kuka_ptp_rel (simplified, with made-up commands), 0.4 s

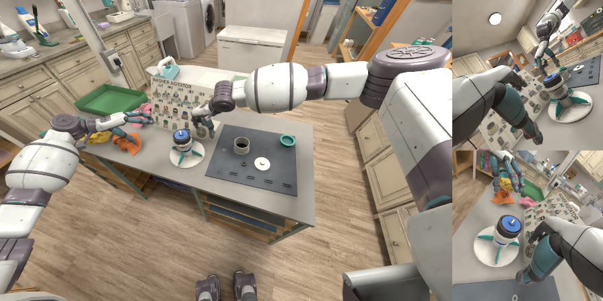R joints 104 33 -107 103 61 -41 40, 692 43 173, 1 1 -100, 71 71 1, 54, tips 22 7 153, 22 108 155, 8 54 93. L joints 40 46 -14 79 117 -69 -75, 717 345 175, 22 -55 -80, -31 74 -60, 119, tips 21 14 152, 30 -130 154, 6 -130 154. Torso joints 531. Base. Head -6 52. Camera 149 -8 700, 61 -7 -79, -11 -99 0

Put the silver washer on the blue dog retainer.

R: PTP_REL {A1 -1.06, A2 2.32, A3 -0.58, A4 0.87, A5 -3.24, A6 -0.59, A7 3.72}
R: GRIP(43.5)
R: SET_thumb({thumb_x 0.0, thumb_y 4.8, thumb_z -4.0})
R: SET_index({index_x 0.1, index_y -6.4, index_z -7.4})
L: PTP_REL {A1 -0.06, A2 -0.08, A3 -0.06, A4 -0.20, A5 -0.01, A6 -0.04, A7 -0.12}
